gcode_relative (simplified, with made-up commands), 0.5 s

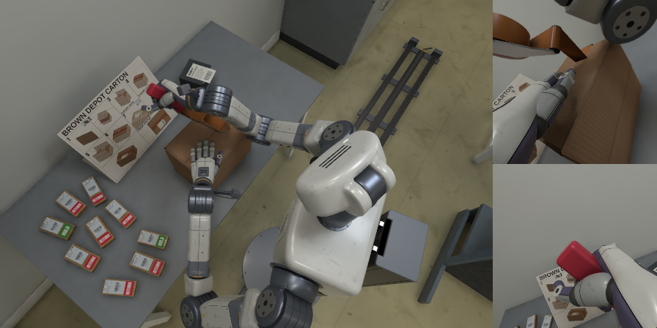R 614 -123 450, 61 58 -54, 73 -68 8, 0, tips 39 38 121, 19 34 76, 5 32 75, -8 27 73, -18 28 74. L 432 -104 190, 13 -28 -95, -42 85 -31, 28, tips 55 -104 74, 27 -143 97, 5 -151 105, -18 -146 97, -40 -122 85. Base. Camera 174 244 1227, 13 -37 -92, -92 -40 3

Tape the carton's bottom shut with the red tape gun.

T1 G91 G1 X-25.6 Y130.4 Z-27.0 A8.8 B16.9 C38.0 S0.0
T2 G91 G1 X-40.2 Y-17.0 Z-11.3 A0.0 B0.0 C3.0 S29.3
